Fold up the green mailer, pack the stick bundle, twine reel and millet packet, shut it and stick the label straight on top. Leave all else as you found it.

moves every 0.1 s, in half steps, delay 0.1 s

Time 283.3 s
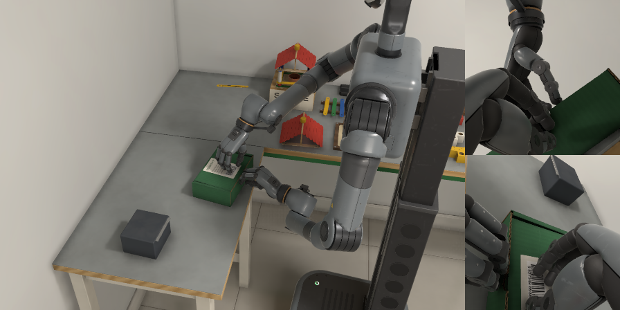C538 R501773583501600508423506437024t517527624i525568625m506567625r486567621e586717653 L512784575428552545544585472002t517462624i524443625m506444624r487443621e568738469

R523500487512498484500i500498499
R515500492509500491500
hold
R500498500
hold
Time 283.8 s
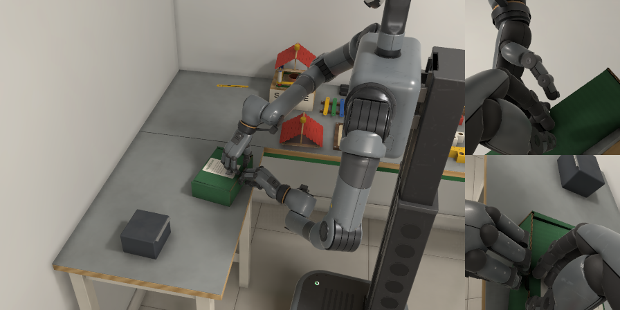C538 R505773581510598516424517438023t517527624i525566624m506567625r486567621e583716652 L512784575428553545545585472003t517462624i524443625m506443625r487443621e567738469

hold
Lm500501500
L502500500
R498500498
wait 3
R498484502 L512500497
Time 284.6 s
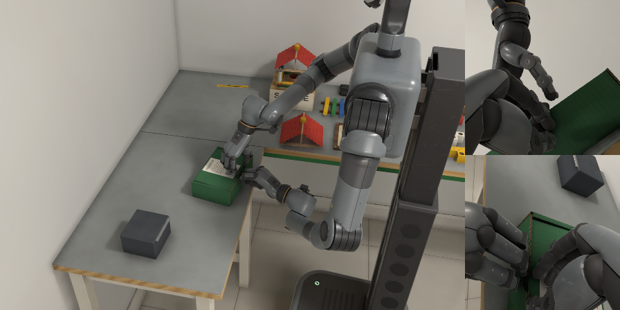C538 R505773581510598515424517438023t517527624i525566624m506567625r486567621e583716652 L512784575428553545545585472002t517462624i524443625m506444625r487443621e568738469

R497464508t500497500i500503500m500502500r500502500 L520496485t500503500i500498500m500497500r500498500
R503448538t500492500i501509500m500508500r499508500 L514484454498502496500t500509500i501492500m500492500r499492500
R509442569500500498500t500487500i501514501m500513500r499512500 L501470423493502493500t500514500i501487500m500487500r499487500
R513450591t500489500i501511500r499511500 L481464412493500491500t500517500i502484500m500485500r499484500
R515462601 L463462414495500491500t500517500i502484500m500484500r499488500
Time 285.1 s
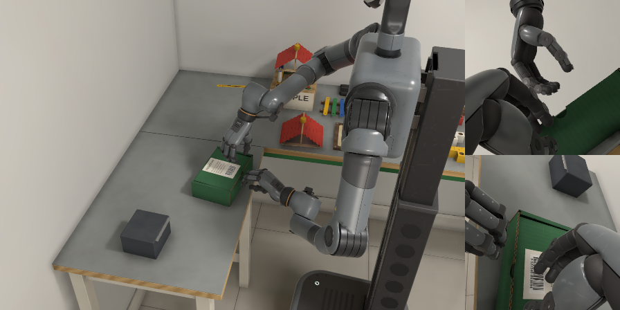C538 R505763589510598515424517437038t517520624i526574625m506574625r485574621e586711658 L515781565430556544547583470018t517470624i525436625m506436625r486436621e569733459

R515474607 L450462420495500491500i501489500m500488500r499489500
R515480607500500500500 L444464422495500491500
R517484607 L440464423493500491500
R515486601 L441466429493500491500
R508492564 L462478456
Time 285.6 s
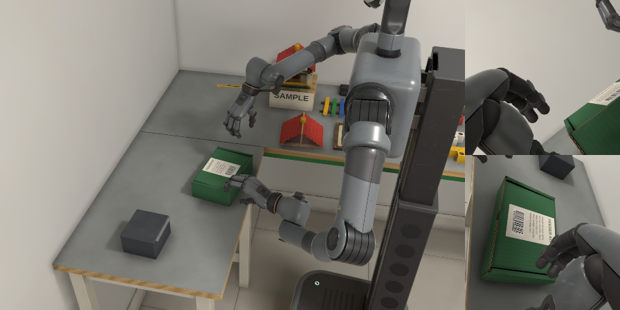C538 R510756617510598515424517437050t516513624i527580624m506580625r484581621e601696670 L502771543436565541555576465051t517487624i527420625m506419625r484420621e565716440

R503498522
R500500502
L500500500500500500500
hold
hold
